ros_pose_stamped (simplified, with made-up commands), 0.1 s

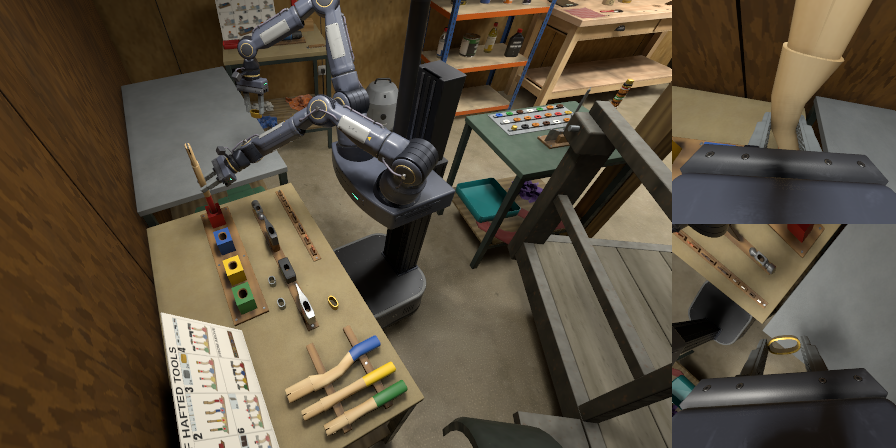R 374 -430 1083, 12 12 -99, 71 -71 0, 46. L 658 -231 952, 92 -3 -40, 1 -99 11, 34. Base. Camera 622 800 1746, -30 -60 -74, -89 45 -1
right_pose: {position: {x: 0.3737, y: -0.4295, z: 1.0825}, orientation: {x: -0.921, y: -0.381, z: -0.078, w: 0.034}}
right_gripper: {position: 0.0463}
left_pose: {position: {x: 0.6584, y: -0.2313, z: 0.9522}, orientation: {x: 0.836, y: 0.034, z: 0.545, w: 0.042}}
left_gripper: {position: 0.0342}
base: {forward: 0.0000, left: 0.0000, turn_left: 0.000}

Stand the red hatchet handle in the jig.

right_pose: {position: {x: 0.3737, y: -0.4297, z: 1.0826}, orientation: {x: -0.921, y: -0.381, z: -0.078, w: 0.033}}
right_gripper: {position: 0.0363}
left_pose: {position: {x: 0.6580, y: -0.2313, z: 0.9461}, orientation: {x: 0.837, y: 0.033, z: 0.545, w: 0.042}}
left_gripper: {position: 0.0003}
base: {forward: 0.0002, left: 0.0000, turn_left: 0.000}
